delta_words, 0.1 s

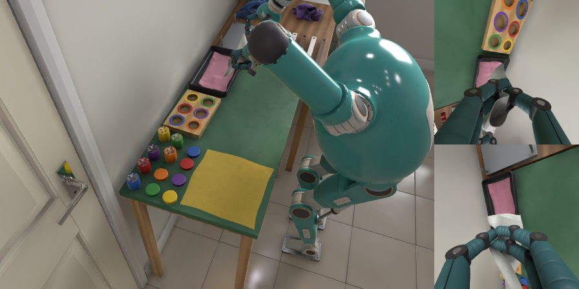R 147 767 1213, -42 88 22, 79 47 -38, 0, tips 0 -24 146, 12 -9 135, -12 -16 134. L 72 774 1048, -55 68 48, -79 -61 -5, 0, tips 0 1 143, 12 -3 147, -12 -4 147. Base. Camera 1009, 1 76 65, 100 -1 0

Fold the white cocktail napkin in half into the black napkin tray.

R right 2 down 7 near 1 tipnear 1 ccw 2 tipright 1 open 1t500502500i500500500m500497498 L right 2 up 15 near 2 tipnear 4 tipleft 2t500472480i500524485m500527483 B500500500
